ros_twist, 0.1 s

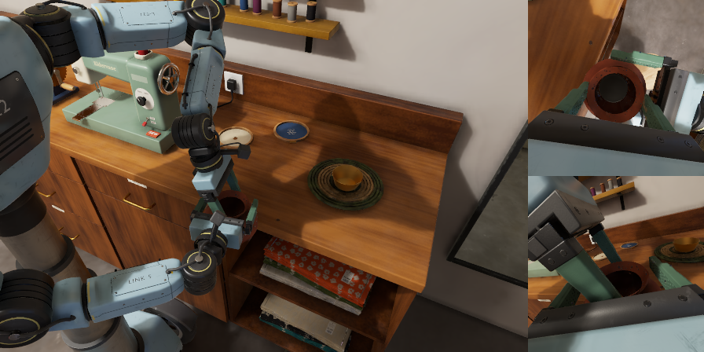R 387 216 127, -4 100 -4, 100 4 0, 110. L 387 209 127, 31 1 -95, 2 -100 0, 89. Camera 622 -334 742, -20 72 -67, 96 27 0

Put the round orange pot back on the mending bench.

right_twist: {linear: {x: 0.003, y: -0.004, z: 0.003}, angular: {x: 0.00, y: 0.00, z: 0.00}}
right_gripper: {position: 0.110}
left_twist: {linear: {x: 0.000, y: 0.000, z: 0.000}, angular: {x: 0.00, y: 0.00, z: 0.00}}
left_gripper: {position: 0.079}
